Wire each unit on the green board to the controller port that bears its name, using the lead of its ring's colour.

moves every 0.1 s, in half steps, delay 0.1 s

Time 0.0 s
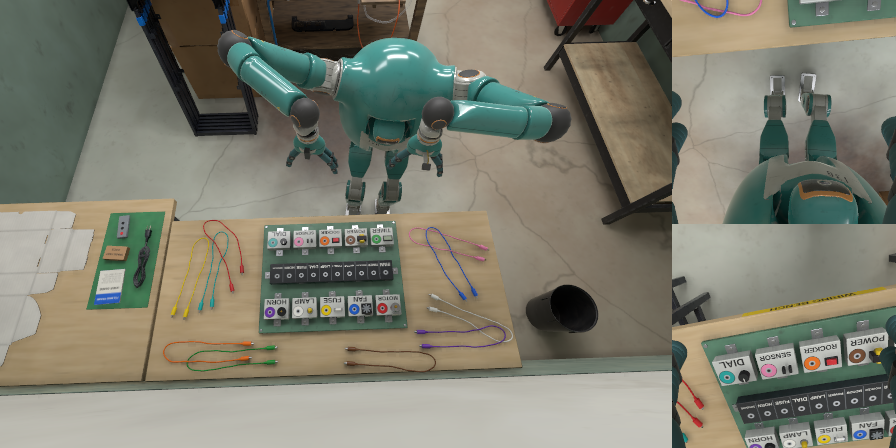C568 R476717389500600501600500490126t500425646i512574647m488574647e425659444 L554709381500600500401501510126t500575645i512426647m488426647e627664385

hold
B505500504
B518501513
B533502524
B545503533
B550504536
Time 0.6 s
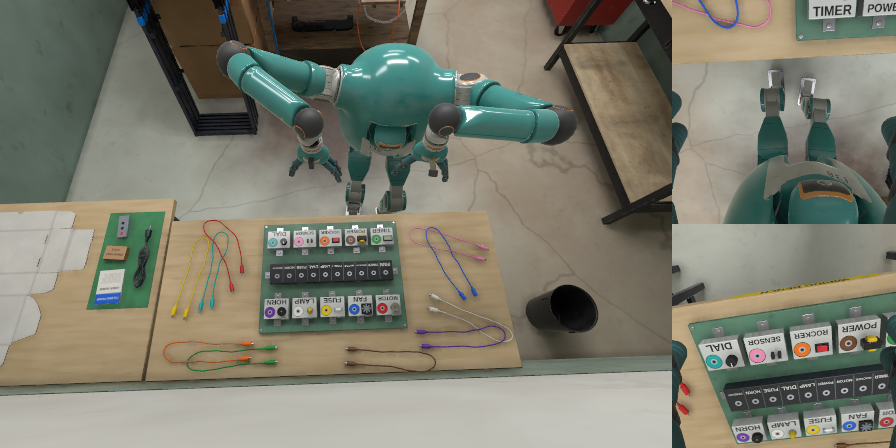C568 R480717377500600500600500495126t500425646i512574647m488574647e426659432 L559709372501600499400501505126t500575645i512426647m488426647e630664381

B546504534
B536503527
B521501516
hold
hold
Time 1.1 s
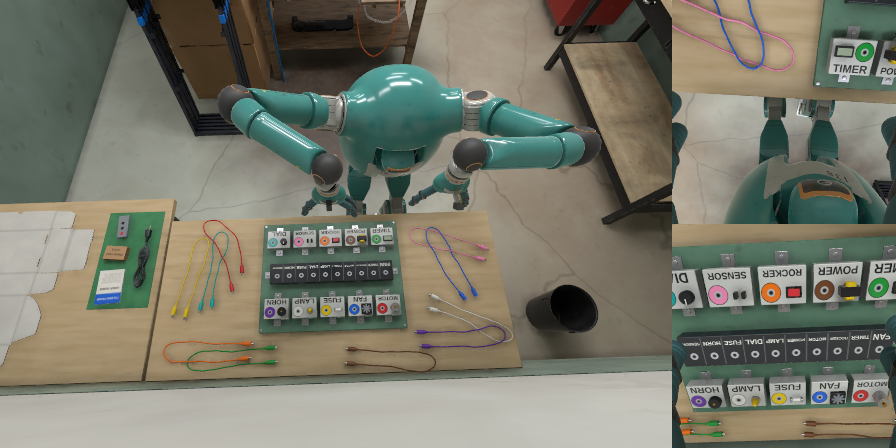C568 R490717349499600501600501505126t500425646i512574647m488574647e431659397 L569710353500600500400500495126t500575645i512426647m488426647e640664370

hold
hold
hold
hold
hold
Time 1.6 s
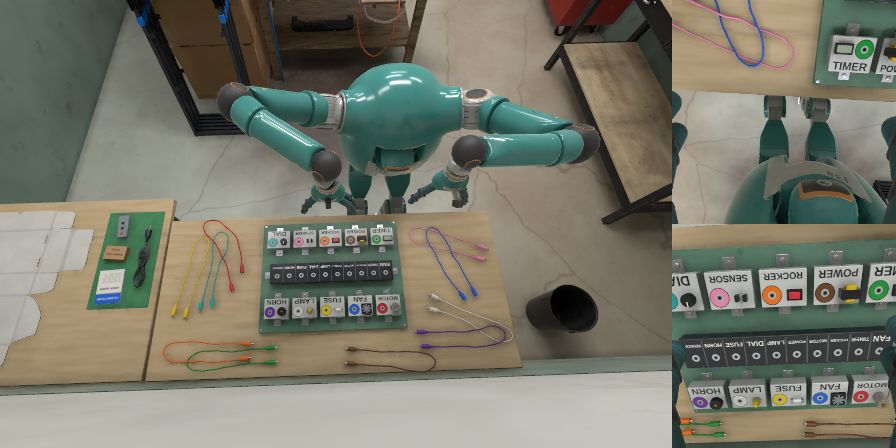C568 R489717351500600501600500505126t500425646i512574647m488574647e431659398 L569710354500600500400500495126t500575645i512426647m488426647e640664370

hold
hold
hold
R480500502497506499500t500507500i500493500m500493500 L511500482497500497500t500492500i500508500m500508500
R458498507494514500500t500512500i500488500m500488500 L522500463494500494500t500488500i500512500m500512500
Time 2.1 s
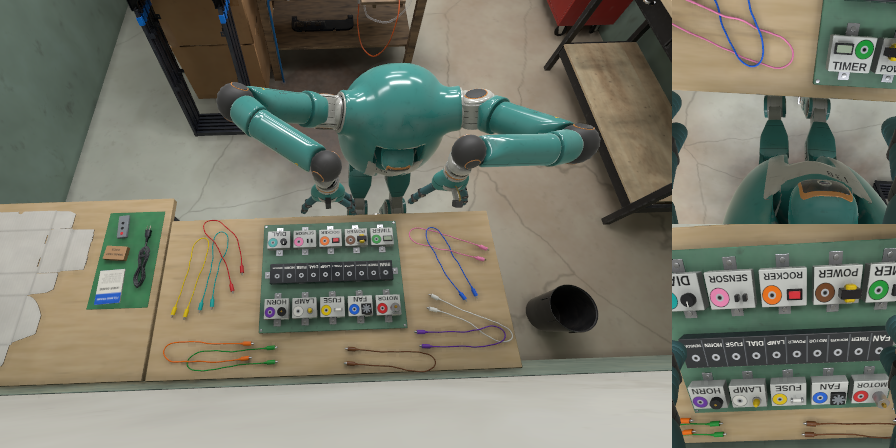C568 R489717351500600500600500504126t500425646i512574647m488574647e431659398 L569709354501600499400501496126t500575645i512426647m488426647e640664370

R433498514489524499500t500511500i500489500m500489500 L532512445489498491500t500489500i500511500m500511500
R415500516482534497500t500509499i500490499m500490499 L541530432481498487500t500491500i500511500m500511500
R401504518477546495500t500507500i500489500m500489500 L541564432475496481500t500493500i500511500m500511500
R395508520476552491500t500506500i500489500m500489500 L536594438471496476500t500494500i500511500m500511500
R403516517478548490500t500506500i500488500m500488500 L533610447466496473500t500494500i500511500m500511500e491530480
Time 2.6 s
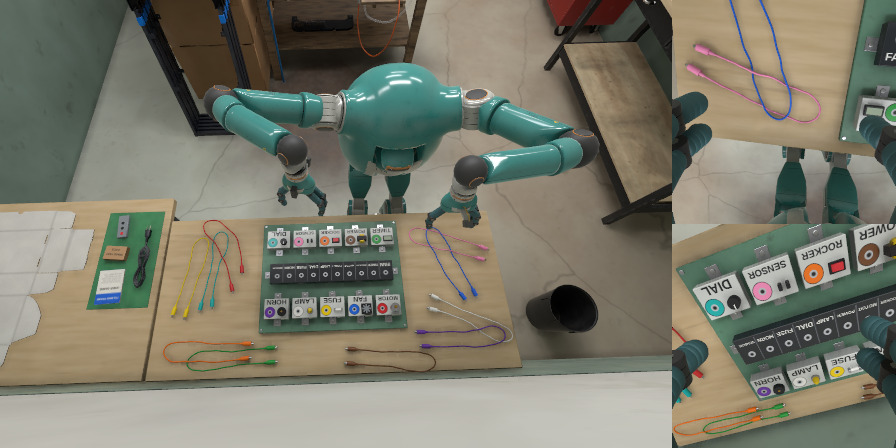C568 R470717354501599487597496478100t500440646i512557647m488557647e415675411 L578717339512598486401511493100t500560646i512443647m488443647e642668369

R415524516482540491500t500507500i500489500m500489500 L529618453463496472500t500494500i500511500m500511500e484532476
R434528511487530494500t500507500i500489500m500489500e478582547 L527618455463496472500t500493500i500511500m500511500
R450530508490524495500t500508500i500488500m500488500e488564540 L529618453464498474500t500492500i500511500m500511500
R460526507491518497500t500508500i500488500m500488500e492552539 L532612445464498474500t500491500i500512500m500512500
R466524507494512496500t500509500i500488500m500488500 L539604439465496476500t500491500i500512500m500512500
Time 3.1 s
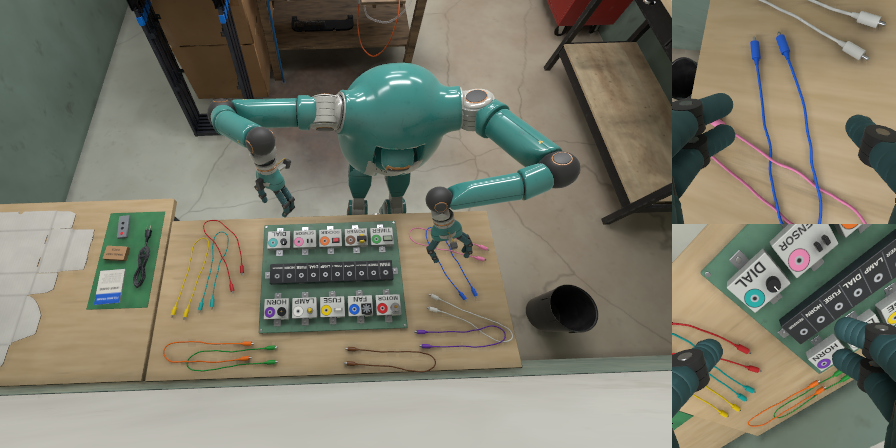C568 R449723357502595470583482447074t500450646i512541647m488541647e405702425 L587748325537583457407532483075t500550646i512459647m488459647e636679361

R480514504497506499500t500509500i500488500m500488500 L546574428470498478500t500491500i500512500m500512500
Rt500509500i500488500m500488500 L548546423475498483500t500491500i500512500m500512500
Rt500511500i500494500m500494500 L542534436481498487500t500489500i500506500m500506500
R502500499500500500500t500512500i500495500m500495500 L530536456487500492500t500488500i500505500m500505500
Rt500512500 L518538471t500487500
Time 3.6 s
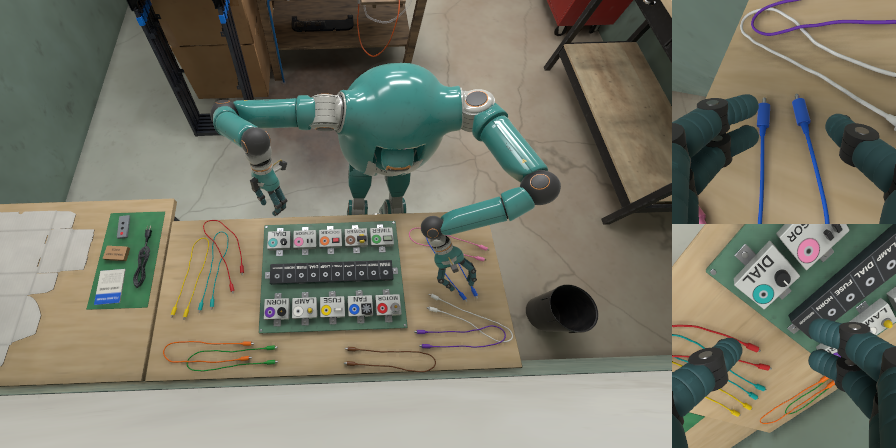C568 R444726358501594467580479443044t500463646i512524647m488524647e404708430 L599767307552561440415543471045t500537646i512475647m488475647e632693356

Rt500502499i500497499m500497499 L513534481497500499500t500497499i500504499m500504499
Rt500508498i500492498m500492498 L508522491t500491497i500508498m500508498
Rt500503499i500499499m500499499 Lt500496499i500503499m500503499
Rt500511498i500494499m500494499 Lt500489497i500506498m500506498
Rt500501501i500504501m500504501 Lt500500501i500496501m500496501
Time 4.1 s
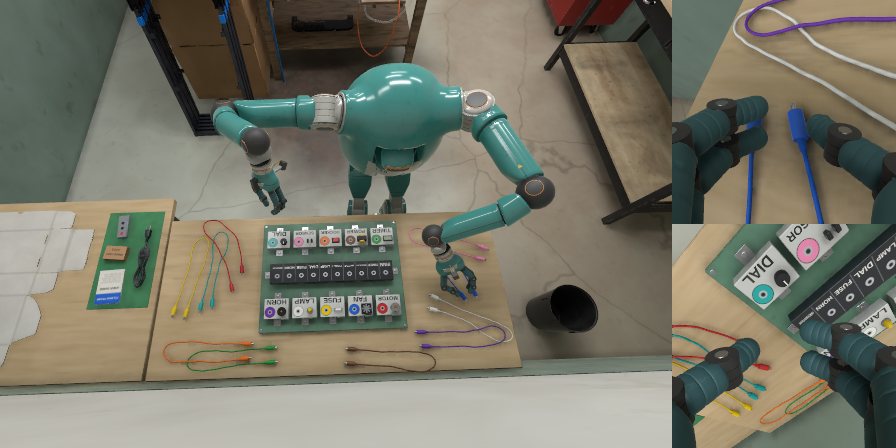C568 R444726358501594467580479443026t500476645i512519646m488519646e404708430 L602774302553558438415544470024t500523644i512482646m488482646e631698355

Rt500500501 L499502498t500499501i500500501m500500501
L497518492498502501500t500501501
L496534489t500492498i500507498m500507498
L497538491t500498500i500502500m500502500
L498532494t500491497i500507498m500507498
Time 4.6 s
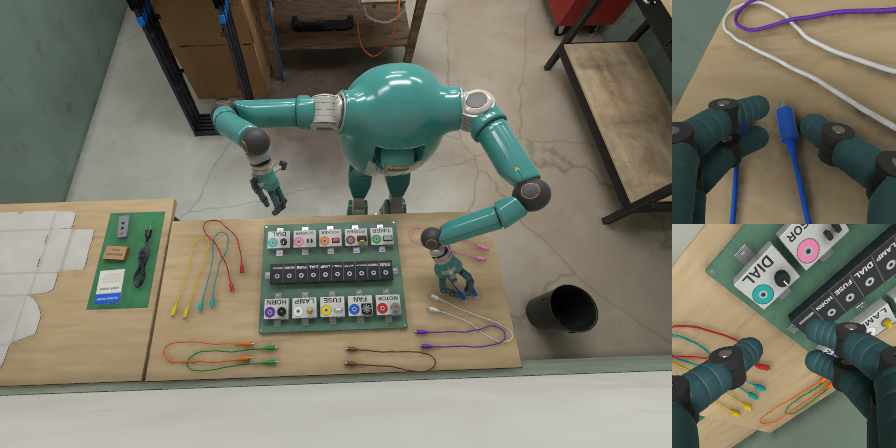C568 R444726358501594467580479443027t500477645i512522646m488522646e404708430 L602779301552558437415544470017t500518644i512484646m488484646e630700354

L499518498t500503501i500497501m500497501
L503510501t500505502m500497501
L503506501502500499500t500509504
Lt500504504i500503501m500503501
Lt500501503
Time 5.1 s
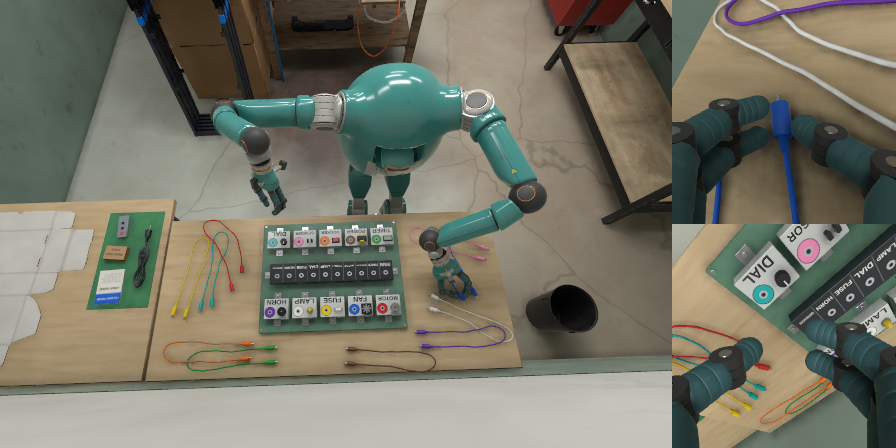C568 R444726358501594467580479443028t500477645i512522646m488522646e404708430 L601781300552558437415543470014t500514643i512482646m488482646e629703354

Lt500500502m500505500
Lt500499502i500505500m500506500
Lt500499502i500506500m500501500
Lt500504502
Li500506500m500501499
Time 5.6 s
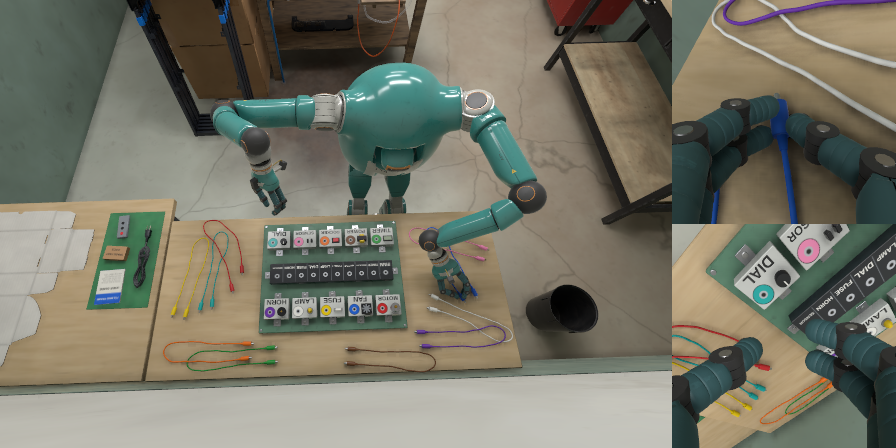C568 R444726358502594467580479443028t500477645i512522646m488522646e404708430 L601781300552558437415543470005t500510645i512490647m488485648e629703354

Lt500501501i500501500m500504499
Lt500493498i500506497m500510497
Lt500485493i500511494m500516494
L504504501t500480489i500516492m500521491
L504486501i500512493m500521490
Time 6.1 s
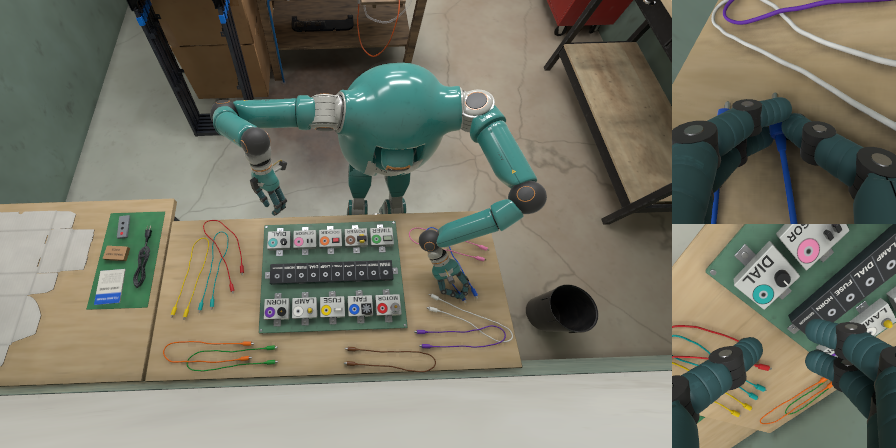C568 R444726358502594467580479443028t500477645i512522646m488522646e404708430 L601782300552558437415544470000t500507643i512498644m488486648e629703354

L504468501t500483491i500510495m500522490
L502458499t500486493i500507496m500520491
L499460503t500492497i500502499m500516494
L500476500t500495498i500499500m500513495
L500492500
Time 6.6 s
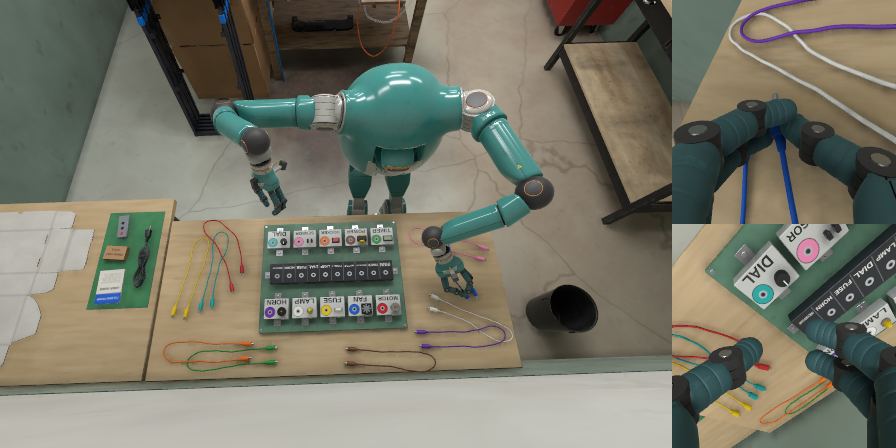C568 R444726358502594467580479443028t500477645i512522646m488522646e404708430 L602773300552558437415544470000t500507644i512499643m488486648e631698355

Lm500512495
hold
L498502501
L484512503
L470522506
L468526506
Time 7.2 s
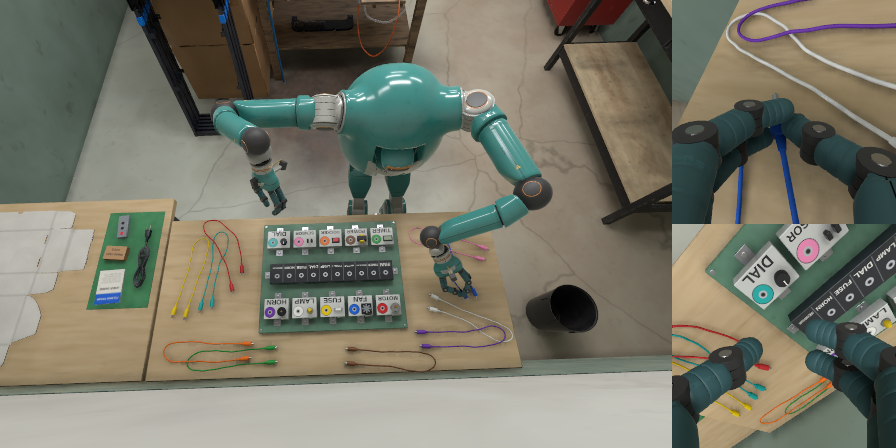C568 R444726358501594467580479443028t500477645i512522646m488522646e404708430 L599775301552558437415544470000t500507644i512498644m488486648e630698354

L475524506e472514492
L485524505
L494524502t500495498m500510496
L500516500t500498499m500503499
Lt500501500i500499500m500499500
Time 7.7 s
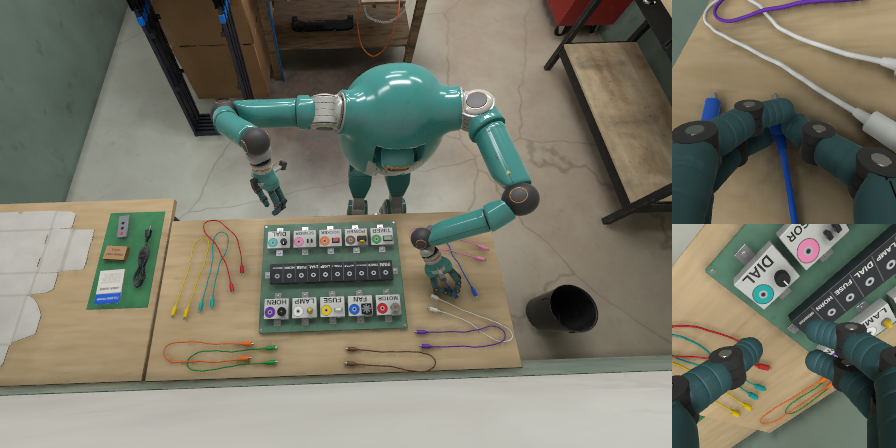C568 R444726358501594467580479443028t500477645i512522646m488522646e404708430 L595781302552558438415544470000t500507644i512498644m488486648e624703352

L500500500t500502500i500497500m500498500
Lt500503500i500496500m500497500
Lt500504500i500495500m500496499
Lt500509501i500489502m500495499
Lt500511501i500489502m500499499
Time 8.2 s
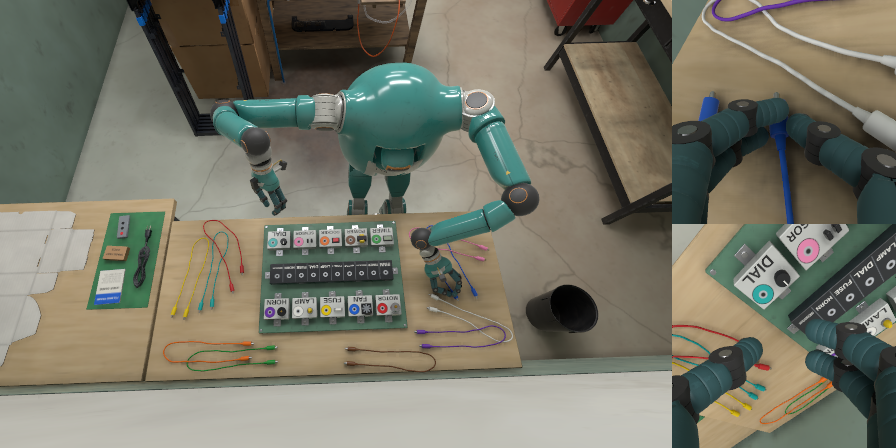C568 R444726358501594467580479443028t500477645i512522646m488522646e404708430 L595781302552558437415544470006t500511644i512494644m488481647e624704352

Lt500512502i500490503
Lt500511502
Lt500511503
L498512501t500511503i500498500m500501500
L497518499t500504503i500504500m500505500
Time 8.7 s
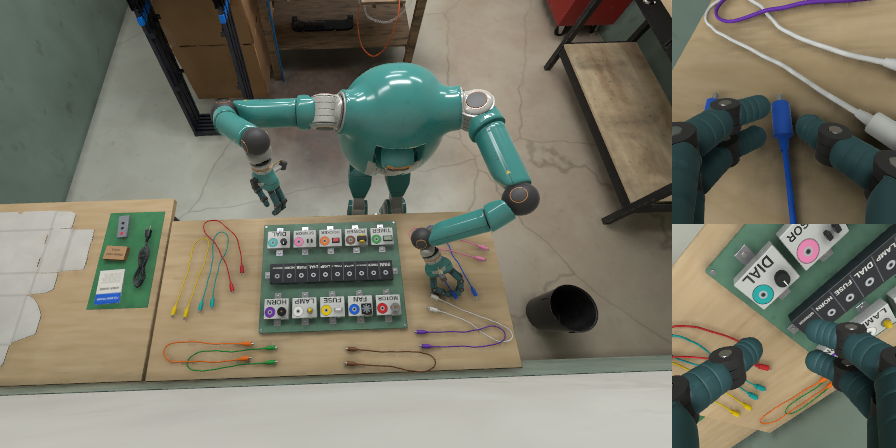C568 R444726358501594467580479443028t500477645i512522646m488522646e404708430 L595781302552558437415544470018t500516643i512483647m488481647e624703352

L500518500t500501503i500505500
Lt500501503m500506500
Lt500500503i500505500m500501500
Lt500500502i500505500
L507514502t500504502i500505500
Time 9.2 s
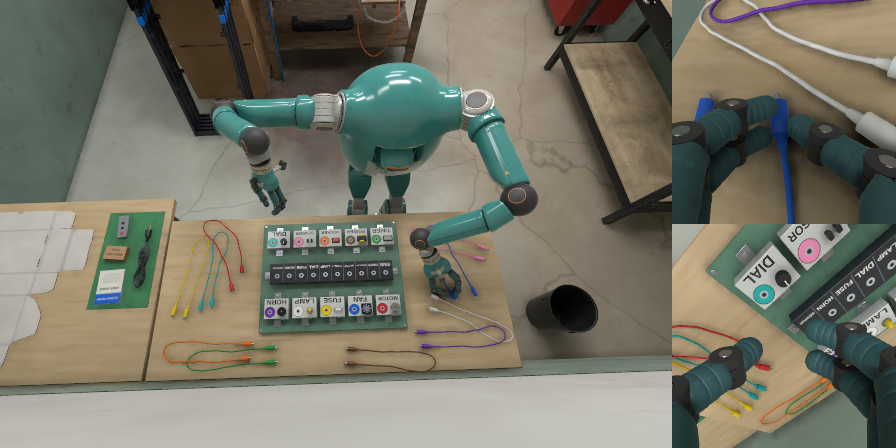C568 R444727358502594467580479443028t500477645i512522646m488522646e404708430 L594782301551558437415543470007t500510644i512488647m488485647e623704352

Li500506500
Li500506500
Lt500496499i500506497m500508497
Lt500488495i500510494m500515494
L505510503t500481491i500514491m500519492
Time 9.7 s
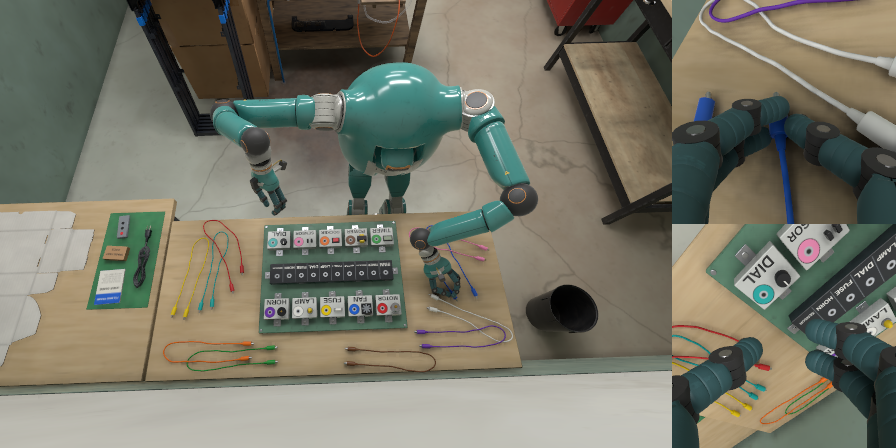C568 R444726358502594467580479443028t500477645i512522646m488522646e404708430 L594782301552558437415543470000t500508643i512496646m488485647e623704352

L505490503t500484492m500519492
L505468503i500510495m500520492
L502452499t500488494i500508497m500519493
L500454500t500493497i500503499m500514495
L498472501t500497499i500500499m500511496
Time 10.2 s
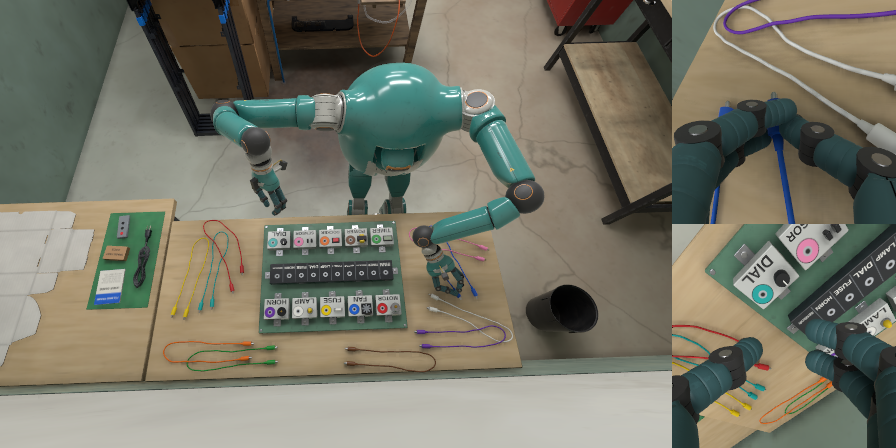C568 R444726358502594467580479443028t500477645i512522646m488522646e404708430 L595775302552558437415544470000t500506643i512500644m488485647e625700353

hold
Li500501499
Lt500494498
hold
Le509516501
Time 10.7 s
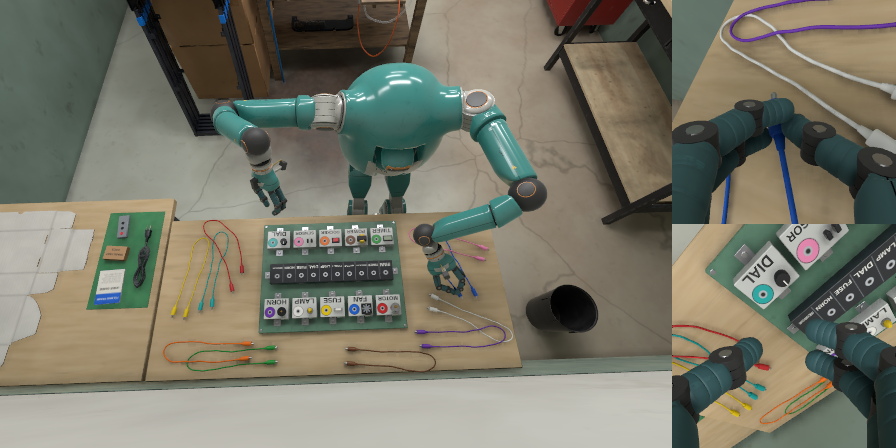C568 R444726358501594467580479443028t500477645i512522646m488522646e404708430 L595773302552558437415544470000t500507643i512498644m488485647e626698353

Le518536503
L500502500e523544505
Le521546506
L500492500
L499474504
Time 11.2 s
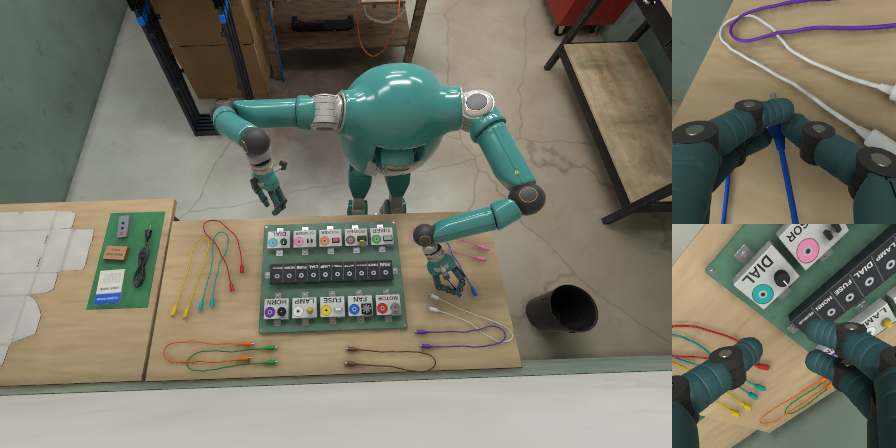C568 R444726358501594467580479443028t500477645i512522646m488522646e404708430 L595772302552558438415544470000t500507644i512498644m488485647e630706354

L499444509499504503500e512454504
L499422515494508508500e527438512
L501400521487514517500
L502384527475526533500
R500500500 L503376535469534546500t500493497i500503499m500512496
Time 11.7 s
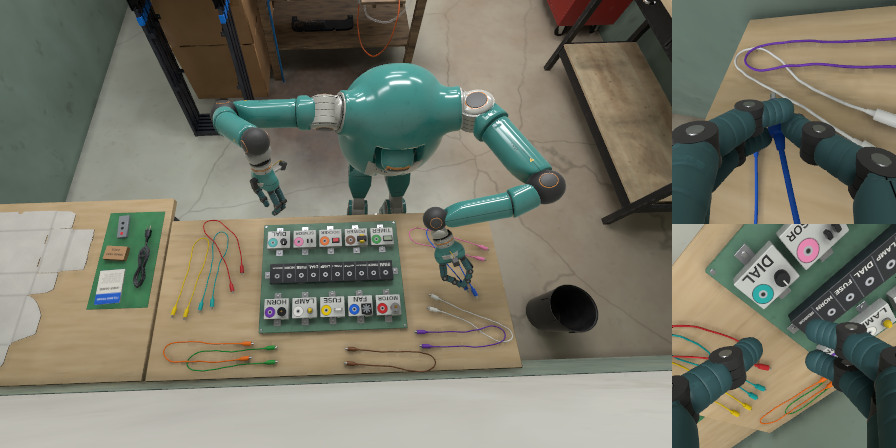C568 R444726358502594467580479443028t500477645i512522646m488522646e404708430 L594752305540557429409532475000t500507644i512498644m488485647e637695357

L502372546470538550500t500491495i500505498m500514495
L501390542474534542500t500488494i500507497m500516494
L500434525485522526500t500487493i500508496m500517493
L497470511494512515500t500485492i500509495m500519492
L498478507495508510500t500490495i500505498m500515494
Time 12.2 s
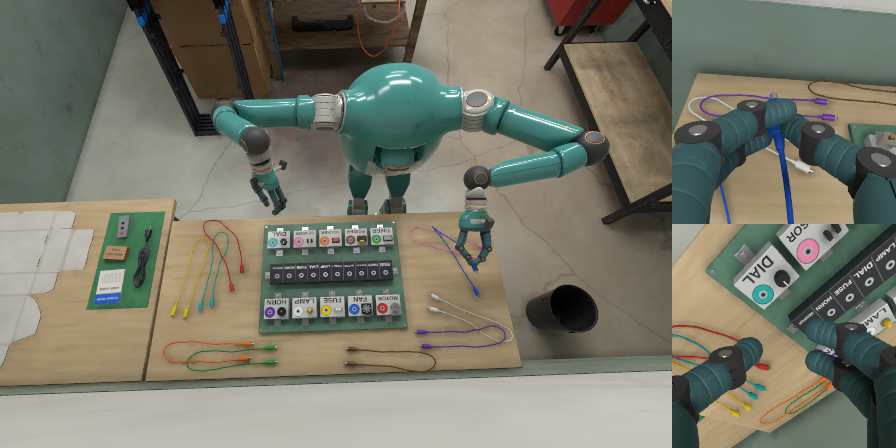C568 R444726358502594467580479443028t500477645i512522646m488522646e404708430 L594725314499546411400495499000t500506643i512500643m488485647e665684381

L501478508495508510500t500495498i500501500m500511496
L501478510497508509500
L501478508497506509500
L496480508497508509500t500494497e519518519
Re497504499 L494480508497510509500e524552515
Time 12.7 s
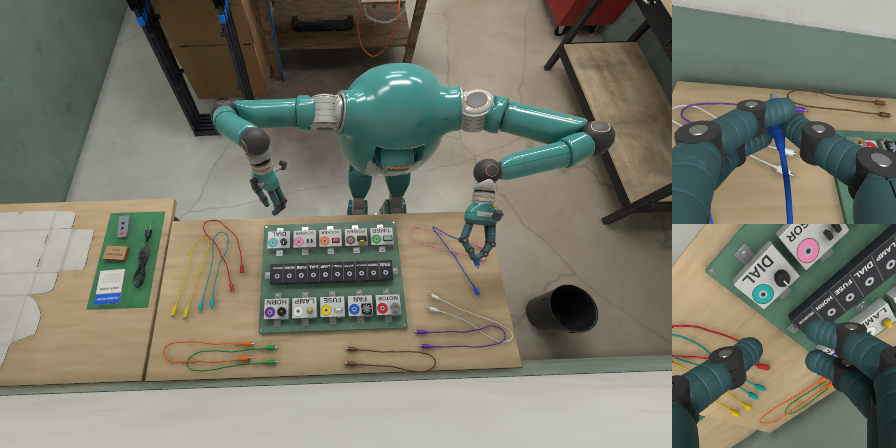C568 R444726358502594467580479443028t500477645i512522646m488522646e404708430 L593718316488542410401486506000t500507644i512499644m488485647e670683389

L499478509497508509500e522574510
L501476510495508510500e518582509
L501474510493508511500e516584510
L502464514492512515500t500492497i500503499m500512496e515578520
L504452518492516520500t500493497i500502499m500511496e521544539
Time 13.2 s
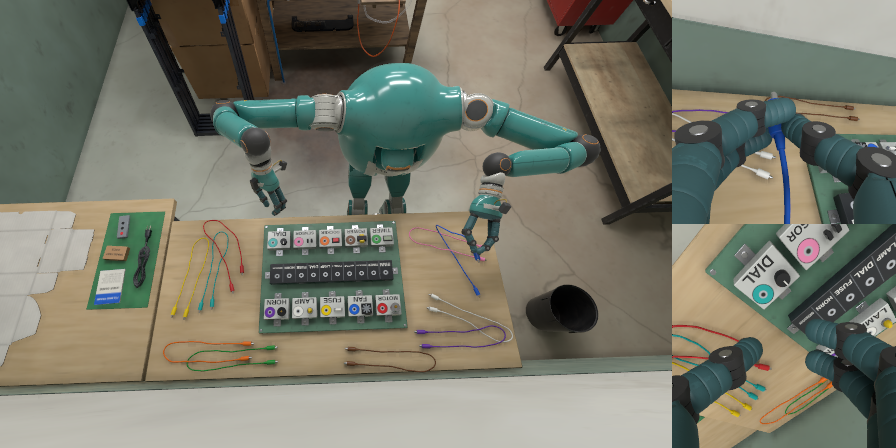C568 R444726358502594467580479443028t500477645i512522646m488522646e404708430 L592713319478538410403478514000t500507644i512499644m488485647e676702392

L504448520492518521500e526504554
L501446521492518521500m500512496
L501442523491520524500
L501430527491526530500
L501412534491534537500
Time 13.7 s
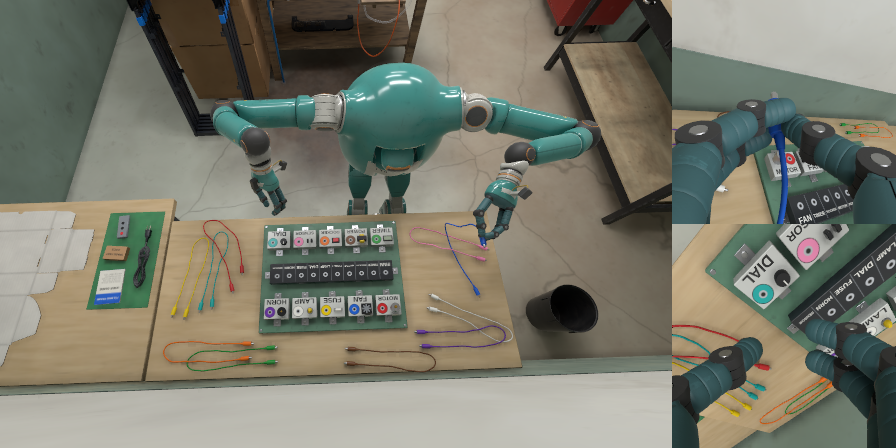C568 R444726358502594467580479443028t500477645i512522646m488522646e404708430 L592697325454523414415459534000t500507644i512499644m488485647e682704406

L499408536491536537500e514486561
L500410532492534534500t500491496i500504498m500514495e507512529
L502414527494532532500t500489494i500506497m500515494e501548491
L500412525494536533500t500486493i500508496m500518493e492586450
L497394530494546538500t500484491i500509495m500519492
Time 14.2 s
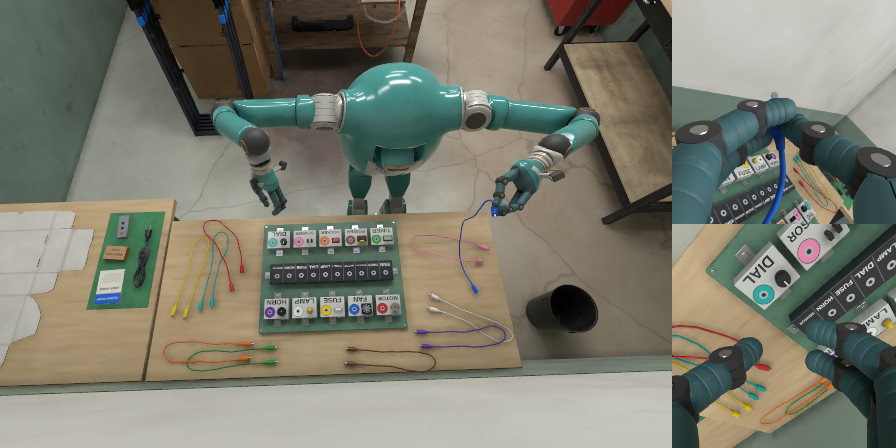C568 R444727358502594467580479443028t500477645i512522646m488522646e404708430 L592672334426499433447440560000t500507643i512500644m488485647e685704418

L496378533494556540500t500482490i500511494m500521491
L495374531496562539500
L492370528497562535500m500522490
L494370525497556530500
L500382513499544523500
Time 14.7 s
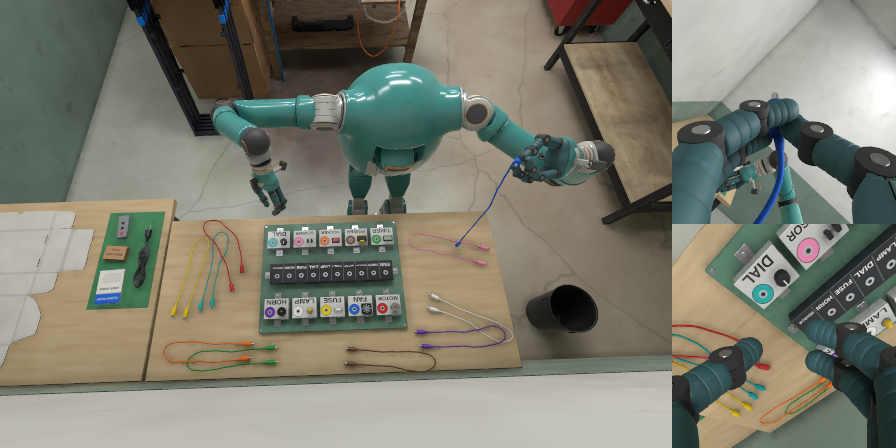C568 R444726357501594467580479443028t500477645i512522646m488522646e404708430 L590637342408467479507434575000t500506643i512501643m488485647e671722386

L515422463502528512500
L529468415507516502500
L533498394518516490500
L533512394525516481500
L525540410532516475500
